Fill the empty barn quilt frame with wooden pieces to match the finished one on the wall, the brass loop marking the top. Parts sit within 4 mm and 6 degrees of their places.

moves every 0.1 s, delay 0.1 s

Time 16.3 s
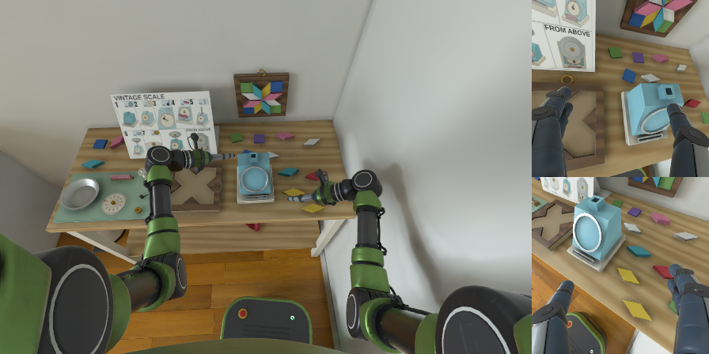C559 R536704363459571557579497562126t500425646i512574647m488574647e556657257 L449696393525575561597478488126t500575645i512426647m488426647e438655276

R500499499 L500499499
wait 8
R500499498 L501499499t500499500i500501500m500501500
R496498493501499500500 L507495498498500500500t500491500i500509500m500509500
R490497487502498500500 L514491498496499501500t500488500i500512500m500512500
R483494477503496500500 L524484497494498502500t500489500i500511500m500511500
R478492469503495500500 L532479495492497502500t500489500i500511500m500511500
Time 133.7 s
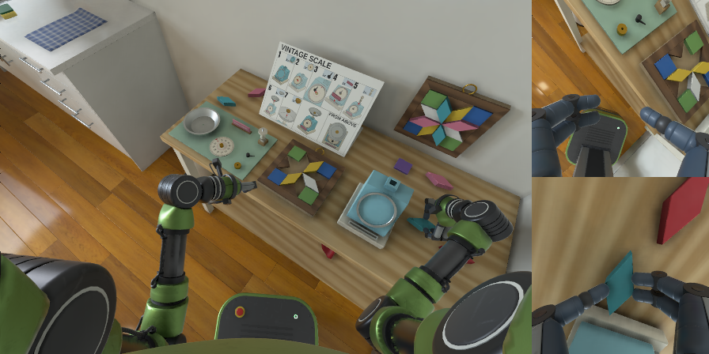C559 R629696323502600501494501400027t500478629i512522631m488522631e562658251 L475672341513592536597480517048t500533630i512468631m488468631e442657239

R490463468505481492500
R481460468505479492500
R473459471505477492500
R463460476505476493500
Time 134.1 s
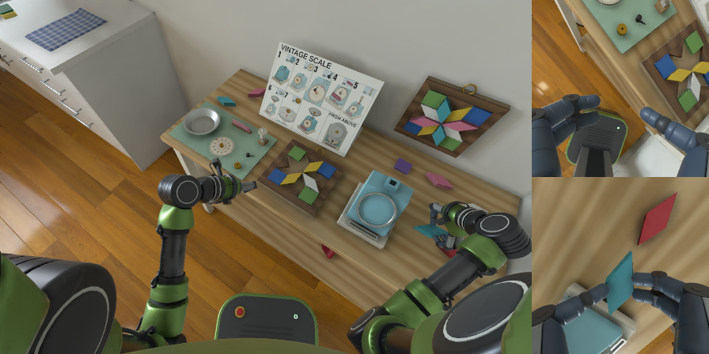C559 R626685314510599508514506401027t500478629i512522631m488522631e557658246 L475672341513592536597480517048t500533630i512468631m488468631e442657239

R455463481504475495500
R449467486503475497500
R445471490501475499500
R443476495500474501500
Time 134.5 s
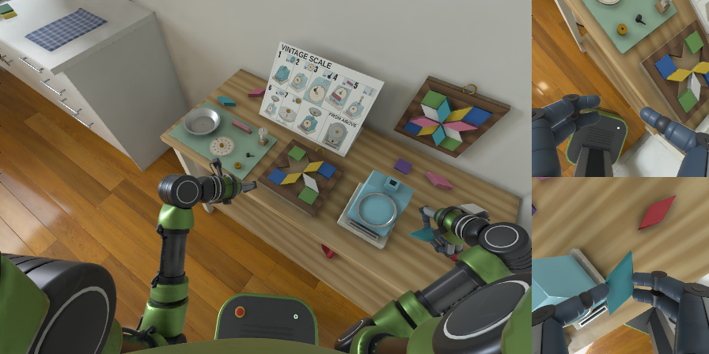C559 R613674308513598515540509409027t500478629i512522631m488522631e549658241 L475672341513592536597480517048t500533630i512468631m488468631e442657239

R441482500498474502500
R441488505498474503500
R440492511498474503500
R439495517499474503500
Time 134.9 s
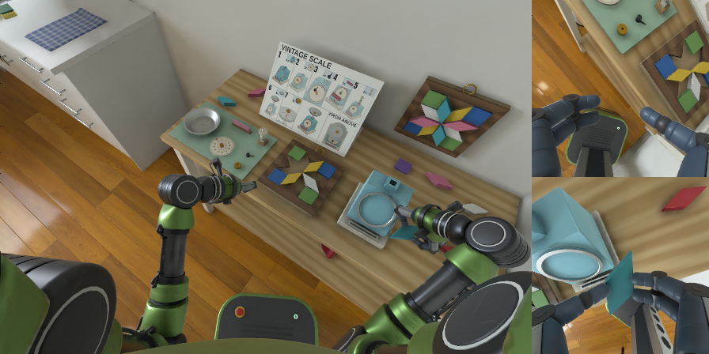C559 R595668309508598516563508423027t500478629i512522631m488522631e546658237 L475672341513592536597480517048t500533630i512468631m488468631e442658239

R438498523501474503500
R439500528502474502500
R439502532504474502500
R441504536505475501500
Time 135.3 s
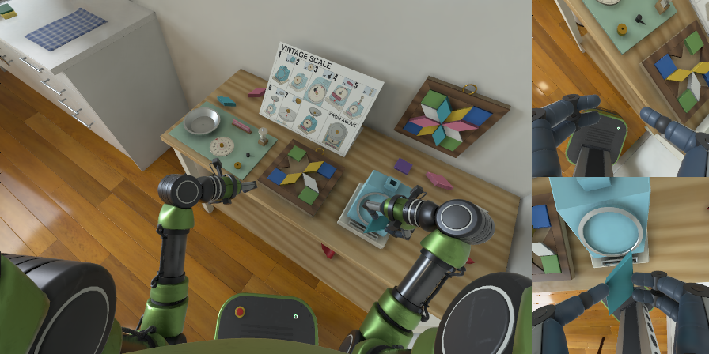C559 R576667316501598518582509443027t500478629i512522631m488522631e547658235 L475672341513592536597480517048t500533630i512468631m488468631e442658239

R442505539506475500500
R444508542506475500500
R445510545507475499500
R446514548505476498500
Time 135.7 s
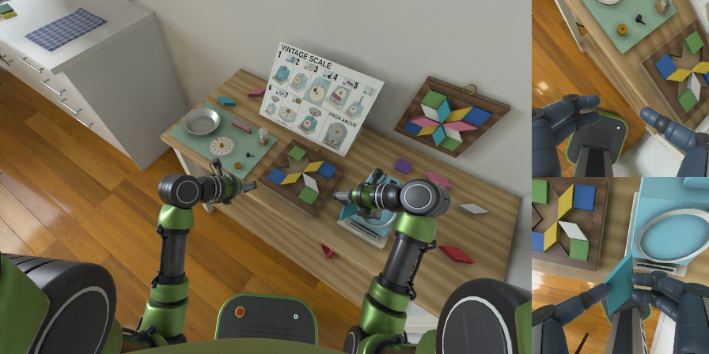C559 R559669329497597523594511467027t500478629i512522631m488522631e551658238 L475672341513592536597480517048t500533630i512468631m488468631e442657239

R448518550502477497500
R451524552497478496500
R455528553493479495500
R460532553489481495500
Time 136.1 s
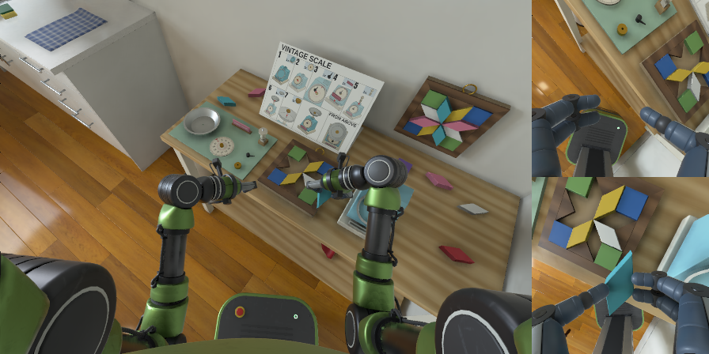C559 R543675344494597523599508492027t500478629i512522631m488522631e554658250 L475672341513592536597480517048t500533630i512468631m488468631e442657239

R464533551487483495500
R471532545487486495500
R477528537488489496500
R485523525491493497500
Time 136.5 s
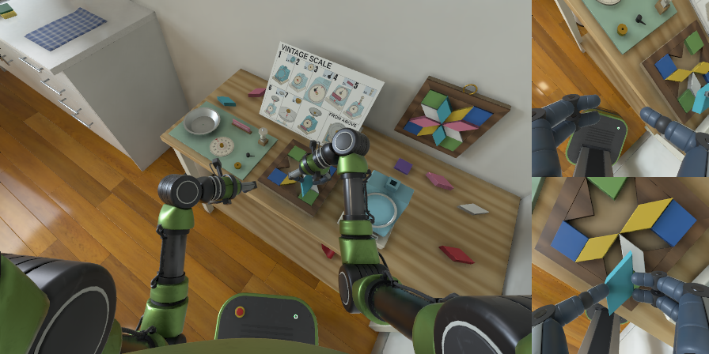C559 R533686359497600508600502509027t500478629i512522631m488522631e553654271 L475672341513592536597480517048t500533630i512468631m488468631e442657238

R490518514494495498500
R495512506
hold
hold
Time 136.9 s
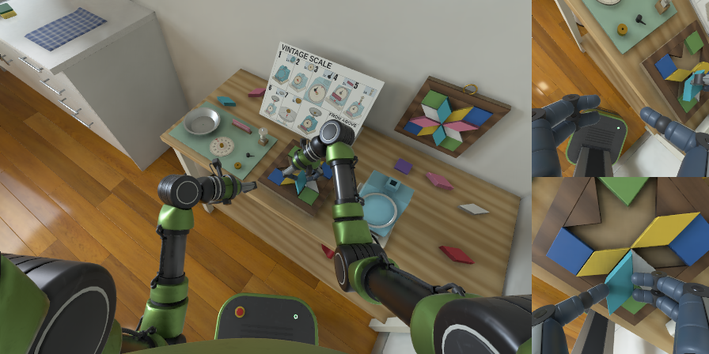C559 R530692364499600501599501514027t500478629i512522631m488522631e552651281 L475672341513592536597480517048t500533630i512468631m488468631e442657238

hold
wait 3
R500501498499500500500
R500503497
R500506497
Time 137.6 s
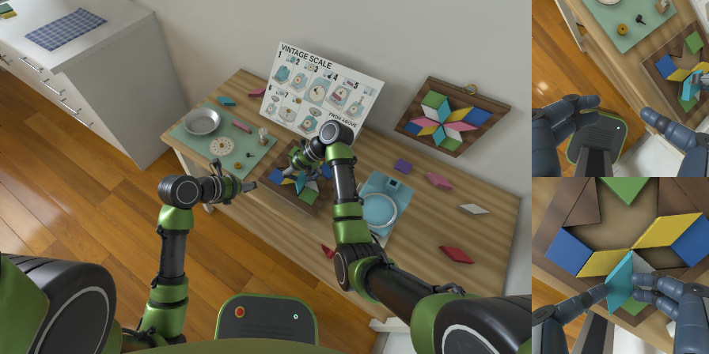C559 R530692364499600501599501515027t500478629i512522631m488522631e552650281 L475672341513592536597480517048t500533630i512468631m488468631e442657238

R500507498
R500507499
R501505501
R501506501
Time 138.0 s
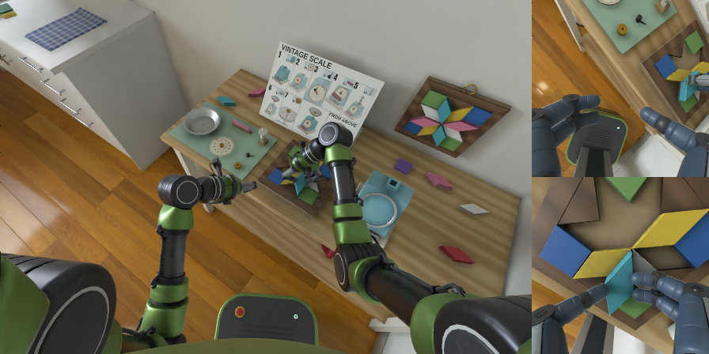C559 R530694364499600500599501515027t500478629i512522631m488522631e552651281 L475672341513592536597480517048t500533630i512468631m488468631e442657238

R501507500
R501507499
R500506499
hold
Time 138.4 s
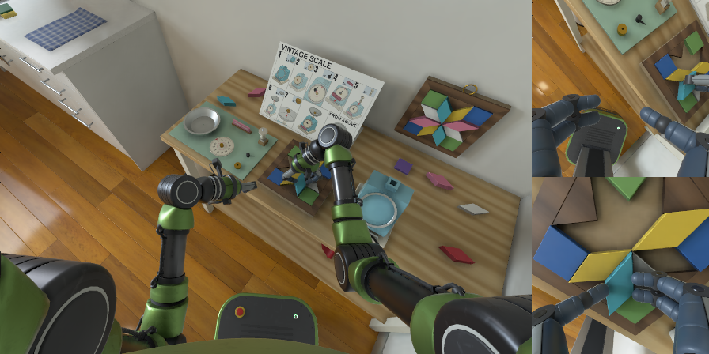C559 R530697364499600500599501515027t500478629i512522631m488522631e552651281 L475672341513592536597480517048t500533630i512468631m488468631e442657238

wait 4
R500499499
R500498499t500508496i500494498m500494498
Rt500503498i500498499m500498499
Rt500499500i500501500m500501500
Rt500497500i500502500m500502500
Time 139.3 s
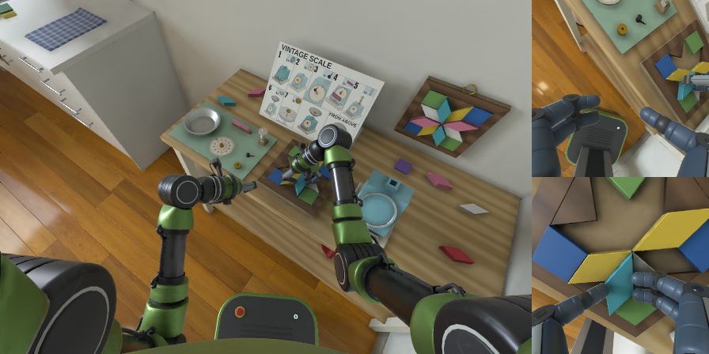C559 R530697364499600500599501515027t500478629i512522631m488522631e552651281 L475672341513592536597480517048t500533630i512468631m488468631e442657238

Ri500503500m500503500
hold
hold
Rt500499500
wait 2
R502491499
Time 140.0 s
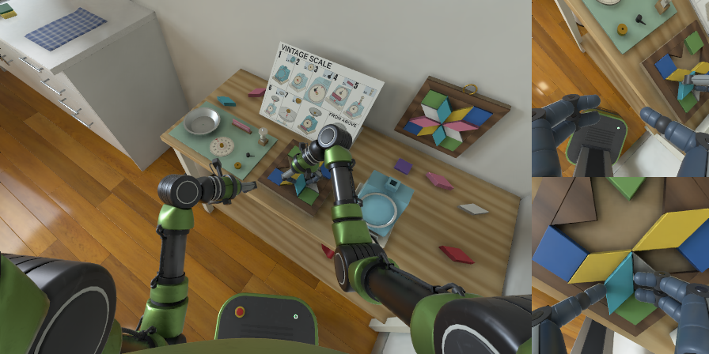C559 R530697364499600500599501515033t500474629i512525631m488525631e552651281 L475672341513592536597480517048t500533630i512468631m488468631e442657238

R506484498502502500500
R518477495508506501500
R531475490514510503500
R544469488521516505500
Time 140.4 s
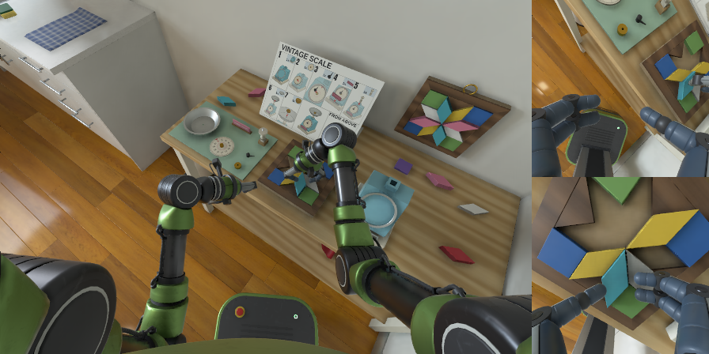C559 R533693364499600504599501512033t500474629i512525631m488525631e553651280 L475672341513592536597480517048t500533630i512468631m488468631e442657238

R553463487525521506500
R556455491525525505500
R556450495522527504500
R555447499516528502500
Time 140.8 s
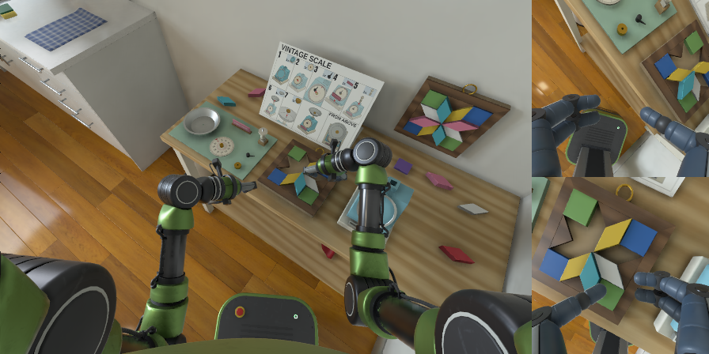C559 R548681362497596529599506490033t500474629i512525631m488525631e556656264 L475672341513592536597480517048t500533630i512468631m488468631e442657238

R556448499510528502500
R559453497505528503500
R563460492502529504500
R567468487501529504500
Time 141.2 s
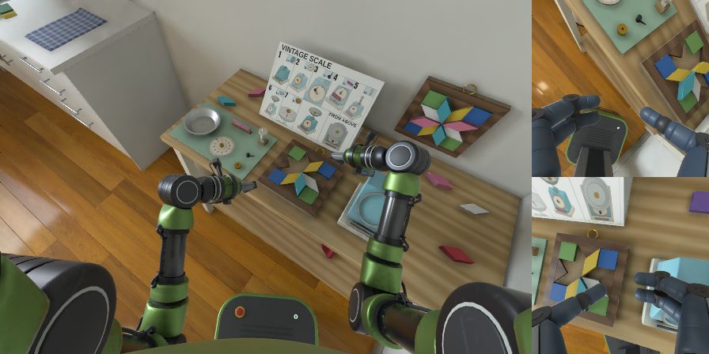C559 R566665361505592540592512462033t500474629i512525631m488525631e558657259 L475672341513592536597480517048t500533630i512468631m488468631e442657238

R570476484502530505500
R572484481503531506500
R573490481504533506500
R574496482504534506500
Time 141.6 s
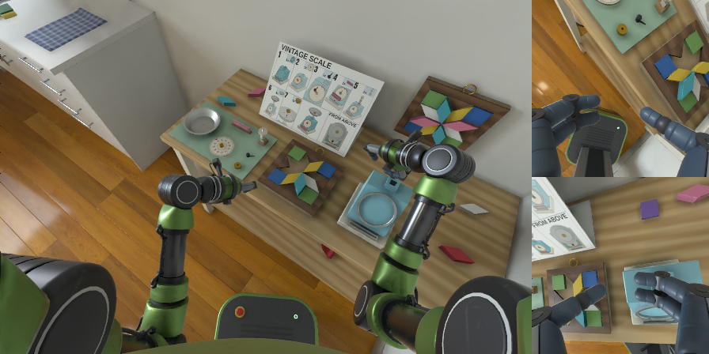C559 R588658357511591539574518435033t500474629i512525631m488525631e561657259 L475672341513592536597480517048t500533630i512468631m488468631e442657238

R574501484504535506500
R574507485505535506500
R574511487505534506500
R573516487505533506500
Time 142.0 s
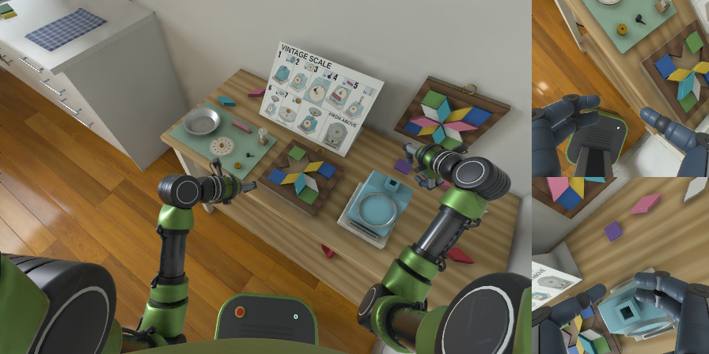C559 R611658352519591537544526414033t500474629i512525631m488525631e564657257 L475672341513592536597480517048t500533630i512468631m488468631e442657239

R573520488505533505500
R571526488505532505500
R569531488506532505500
R566536489505531506500
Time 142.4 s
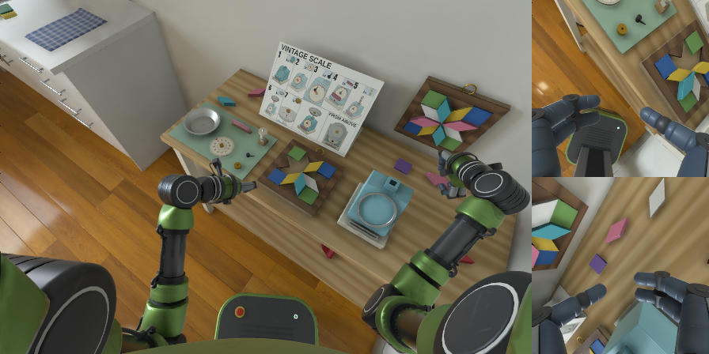C559 R634665348525590534510533406033t500474629i512525631m488525631e566657257 L475672341513592536597480517048t500533630i512468631m488468631e442657239

R565539490503531507500
R564541491499530510500
R564541492494529514500
R563540492489527518500
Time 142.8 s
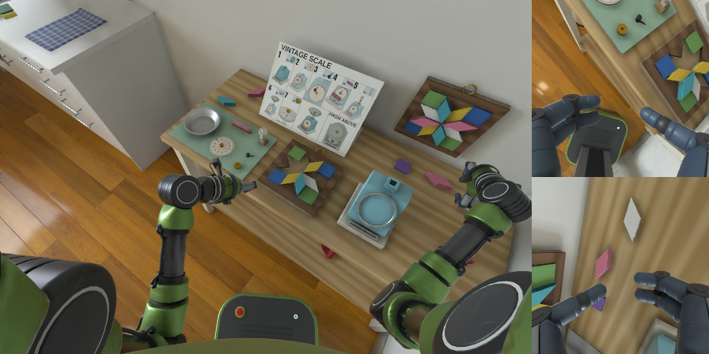C559 R655677345527592528476534409033t500474629i512525631m488525631e571656259 L475672341513592536597480517048t500533630i512468631m488468631e442657239

R560538493486525521500
R553533494485522521500
R544528495486518519500
R530522496489513514500
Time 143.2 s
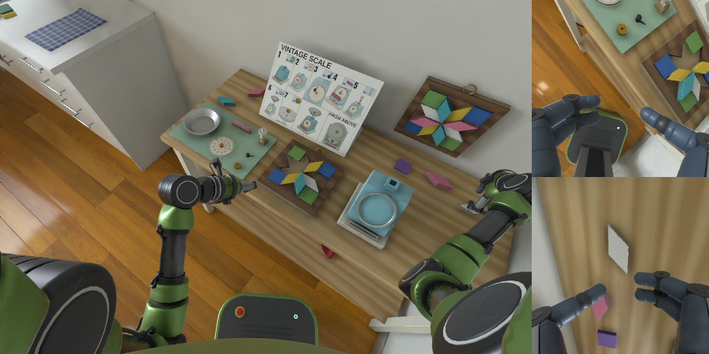C559 R673690342510599510447513416033t500474629i512525631m488525631e587648269 L475672341513592536597480517048t500533630i512468631m488468631e441657238

R518518497492508509500
R508511497
R503505498
hold
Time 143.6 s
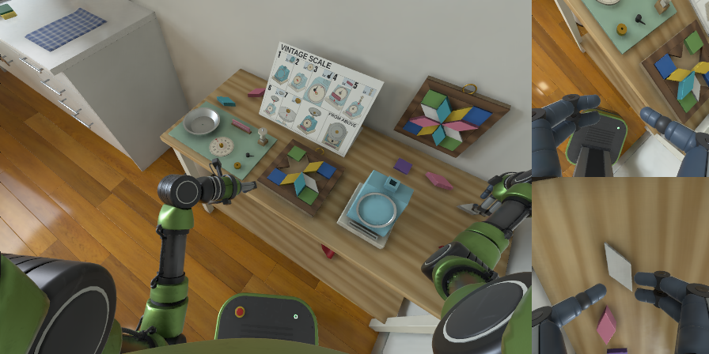C559 R679695341500600501439500421033t500474629i512525631m488525631e598641276 L475672341513592536597480517048t500533630i512468631m488468631e441657238

hold
hold
R499506499
R498512499
R498519499
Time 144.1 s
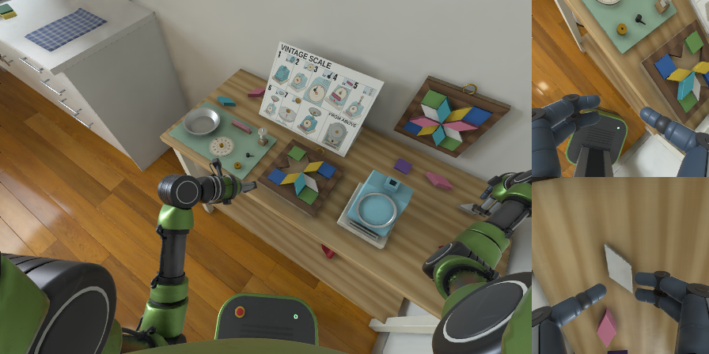C559 R679696341500600500439500421033t500474629i512525631m488525631e598640276 L475672341513592536597480517048t500533630i512468631m488468631e441657238

R498522499
R498520499
R499515499500500500500
R499509499
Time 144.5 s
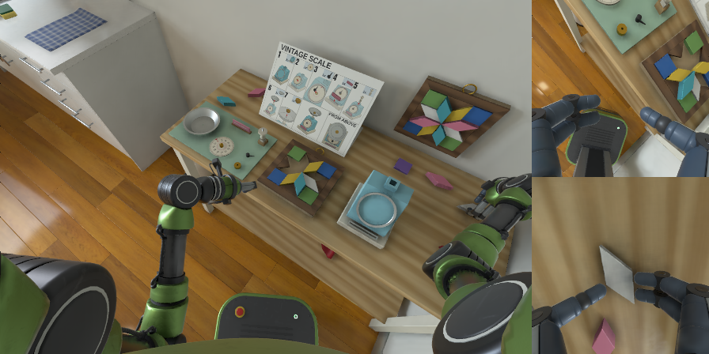C559 R679703341500600500439500421033t500474629i512525631m488525631e598640276 L475672341513592536597480517048t500533630i512468631m488468631e441657238

hold
hold
hold
Ri500495499m500495499
Ri500494499m500494499
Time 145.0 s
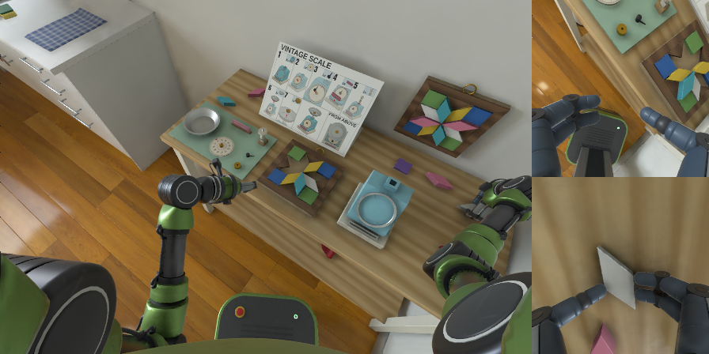C559 R679705341500600500439500421033t500474629i512525631m488525631e599640276 L475672341513592536597480517048t500533630i512468631m488468631e441657238

hold
Rt500502500i500499500m500499500
Rt500505498i500499499m500500499
R499498499i500500499
R499497499t500504499i500498499m500498499
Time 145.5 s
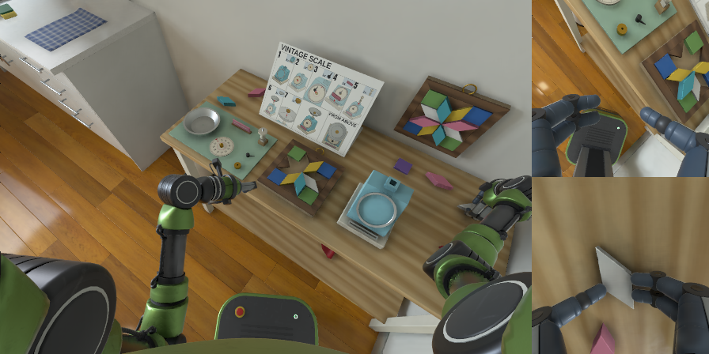C559 R679705341500600500439500421029t500475629i512521631m488521630e599640276 L475672341513592536597480517048t500533630i512468631m488468631e442657238

R499496499i500497499m500497499
R499495499t500503499
R499494499t500504498i500496499m500496499
R499494499t500505498
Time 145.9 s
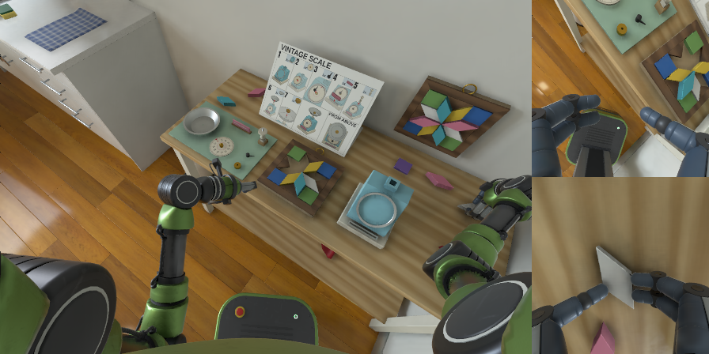C559 R679704341500600500439500421027t500476629i512521630m488521630e598640276 L475672341513592536597480517048t500533630i512468631m488468631e441657238

R499495499t500506498m500496499
Rt500507497i500495498m500495498
R499497500i500494498m500494498
Rt500508497
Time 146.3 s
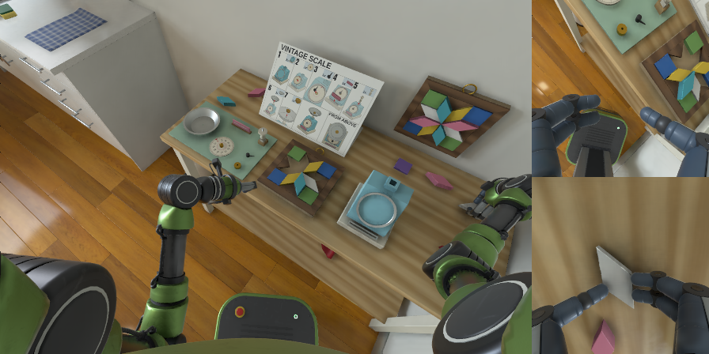C559 R679703341500600500439500421027t500477629i512521631m488521630e598640276 L475672341513592536597480517048t500533630i512468631m488468631e441657238

hold
Rt500509496i500493497m500493497
R499497499
R497491500501499499500t500510495i500492497m500492497
R493484503502498497500
R485478509506494492500
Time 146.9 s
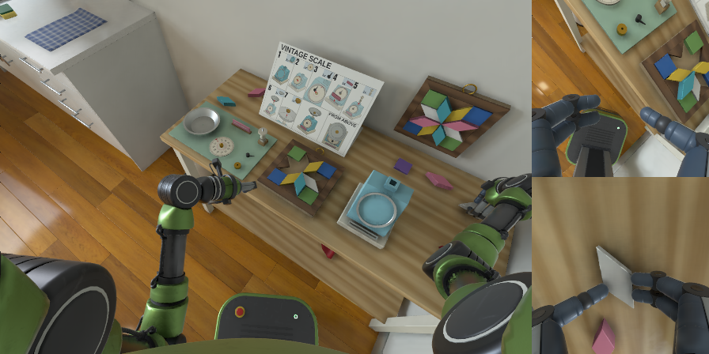C559 R679702341500600500439500421027t500477629i512521631m488521631e598640276 L475672341513592536597480517048t500533630i512468631m488468631e441657238

R474473516510490487500
R462469523514484482500
R453466528517480479500
R446465532517476478500
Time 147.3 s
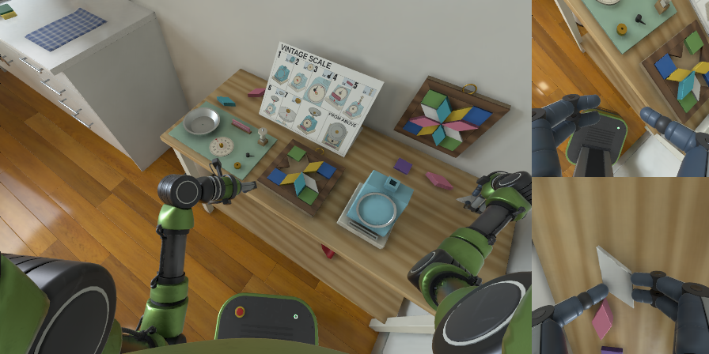C559 R673695345511599509447513416027t500477629i512521631m488521631e590646272 L475672341513592536597480517048t500533630i512468631m488468631e441657238

R443466534515474480500
R440468535511473483500
R438471536506472487500
R436476536502471490500
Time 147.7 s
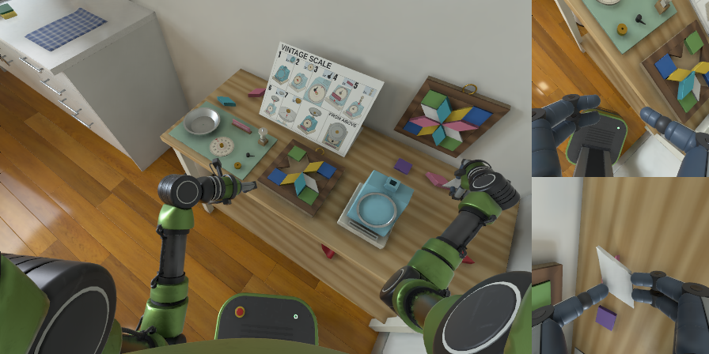C559 R657685357527592529476536410027t500477629i512521631m488521631e576653265 L475672341513592536597480517048t500533630i512468631m488468631e442657239

R435480536499470492500
R433485534497469493500
R432489533496468493500
R431492532496467493500
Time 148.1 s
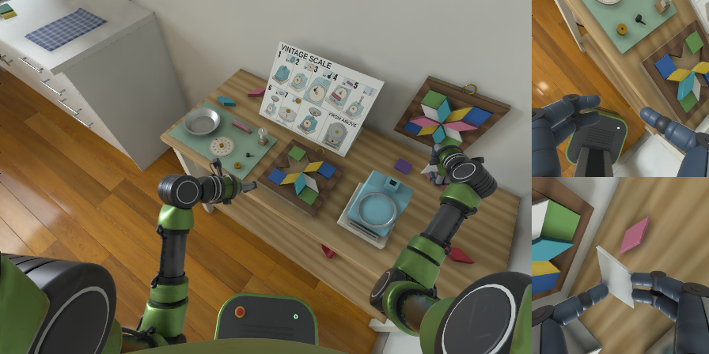C559 R637678368526589538509537408027t500477629i512521631m488521631e571654265 L475672341513592536597480517048t500533630i512468631m488468631e442657238

R430494530497467493500
R429494528497467493500
R427495526498467492500
R427495524498466492500
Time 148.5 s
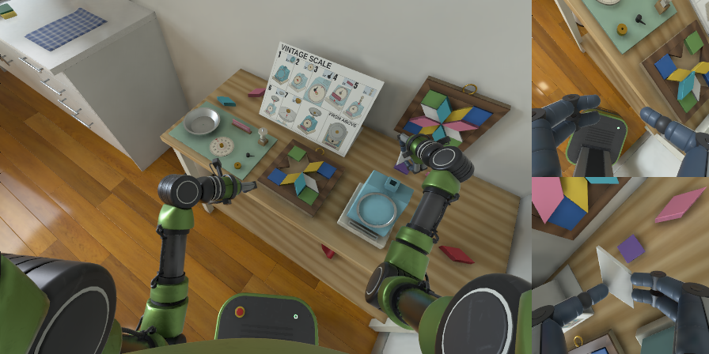C559 R616676378519589542543531415027t500477629i512521631m488521631e569654269 L475672341513592536597480517048t500533630i512468631m488468631e442657238

R426497522498466491500
R426499521498466491500
R426502519498467491500
R426505516498467492500
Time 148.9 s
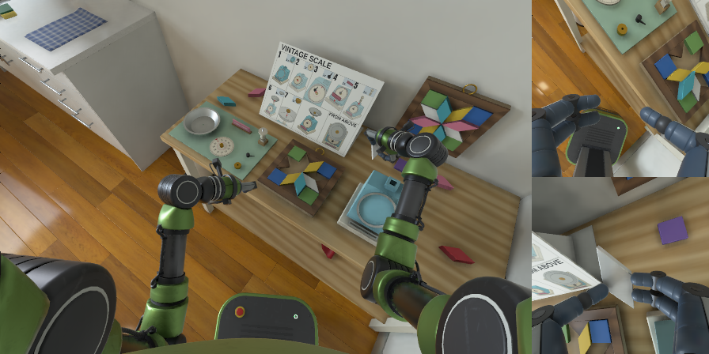C559 R593675386512588545573523436027t500477629i512521631m488521631e566653273 L475672341513592536597480517048t500533630i512468631m488468631e442657238

R425507512497468492500
R425509508495469493500
R425511503492470494500
R425513499488472495500
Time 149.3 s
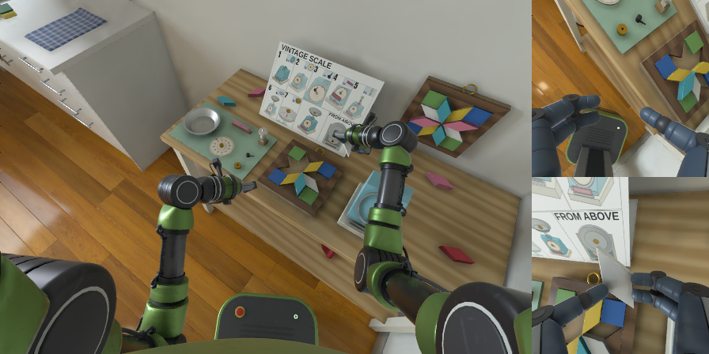C559 R569677391505589545592513464027t500477629i512521631m488521631e562651278 L475672341513592536597480517048t500533630i512468631m488468631e442657238

R426515495483473496500
R428518491478475496500
R432520488475476496500
R441520486476480496500
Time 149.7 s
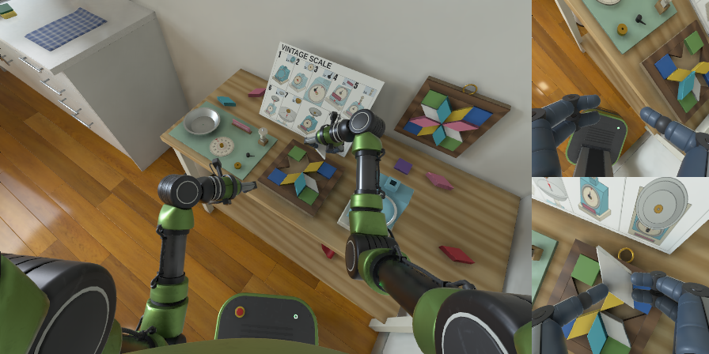C559 R546682390498595531600505492027t500477629i512521631m488521631e557647287 L475672341513592536597480517048t500533630i512468631m488468631e442657238

R451519486478483496500
R466518488483488497500
R478516491488492498500
R489512495
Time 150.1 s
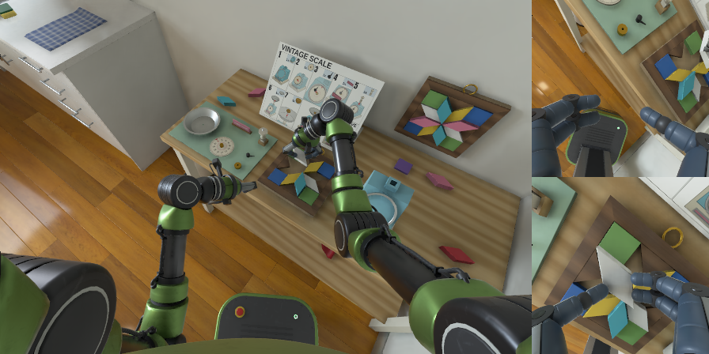C559 R530689386499600507599501511027t500477629i512521631m488521631e552641298 L475672340513592536597480517048t500533630i512468631m488468631e442657238

hold
hold
hold
hold
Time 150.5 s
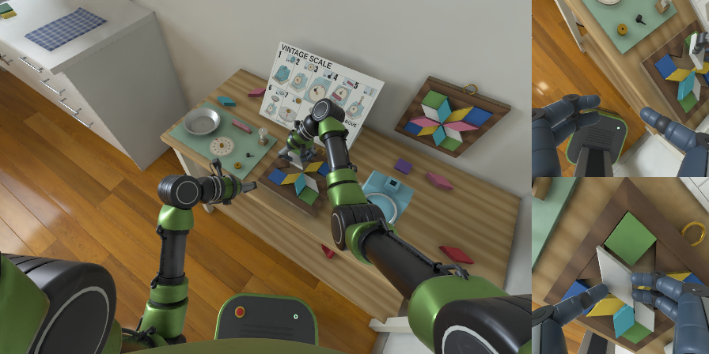C559 R527692385499600501599501514027t500477629i512521631m488521631e550639301 L475672340513592536597480517048t500533630i512468631m488468631e442657238

R501501499499500501500
R502502498
R502505498
R501507499499500500500
R501508499
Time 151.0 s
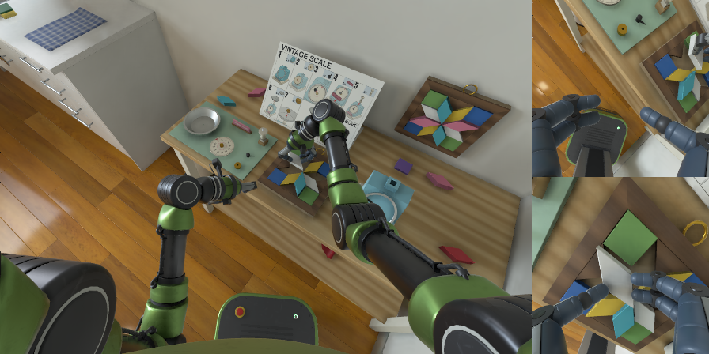C559 R527693385498600500599502514027t500477629i512521631m488521631e550639301 L475672340513592536597480517048t500533630i512468631m488468631e442657238

R500508499
R500508499
R500508499
R500509499
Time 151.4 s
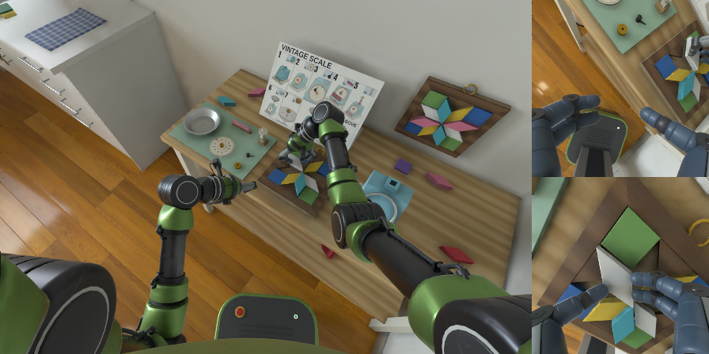C559 R527696385499600499599501514027t500477629i512521631m488521631e550638301 L475672340513592536597480517048t500533630i512468631m488468631e442657238

R500508499
R500507499
hold
R500502499
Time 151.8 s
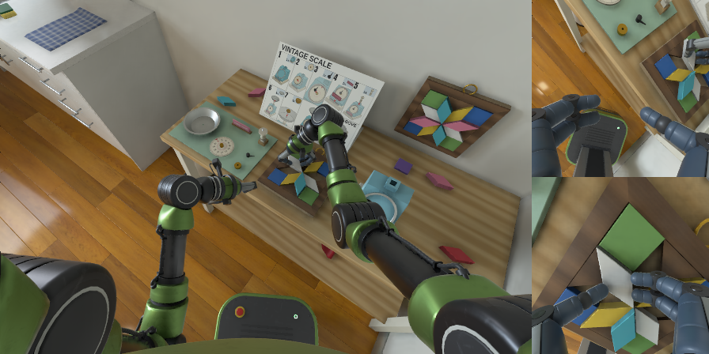C559 R527699385499600499599501514027t500477629i512521631m488521631e550638302 L475672340513592536597480517048t500533630i512468631m488468631e442657238

hold
R500500499
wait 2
R500499499
R500498499t500508496i500494497m500494497
Rt500503499i500498499m500498499
Rt500499500i500501500m500501500
Rt500498500i500502500m500502500
Rt500497500i500503500m500503500
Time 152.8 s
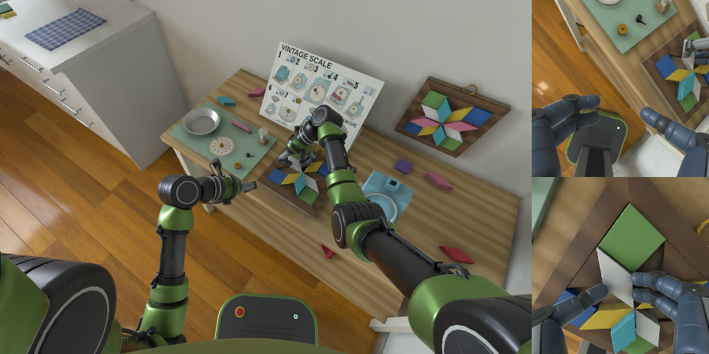C559 R527699385499600499599501514027t500477629i512521631m488521631e550638301 L475672340513592536597480517048t500533630i512468631m488468631e442657238

Rt500499500i500504500m500503500
Ri500502500
Rt500500501
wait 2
R502491499501499500500
R505484500503498500500
